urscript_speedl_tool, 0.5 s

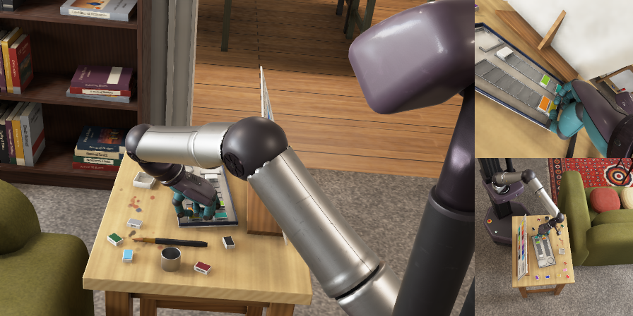R -22 806 1053, 0 100 2, 99 0 16, 4, tips 17 33 105, 18 60 106, 6 43 74, -10 40 66, -22 39 60. Base. Camera 818, 4 52 85, 100 -9 0

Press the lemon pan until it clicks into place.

speedl(in_tool([0.025, 0.002, -0.034, 0.00, -0.01, 0.01]), a=5)
rq_move(253)
set_thumb([0.002, 0.019, -0.010])
set_index([0.005, -0.019, -0.012])
set_middle([0.002, 0.000, -0.006])
set_ring([0.000, 0.000, -0.006])
set_little([0.001, 0.001, -0.007])
set_base([0.000, 0.000, 0.000])
